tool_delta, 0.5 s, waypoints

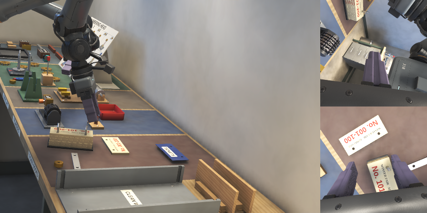R -135 473 1435, 37 93 -3, 1 -3 -100, 66. L -259 391 1615, -18 34 -92, -7 -94 -33, 0. Base. Camera 577, 4 28 96, 99 -15 0

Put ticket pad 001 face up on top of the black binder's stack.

R553478559474490533500 L500500500 B500500500
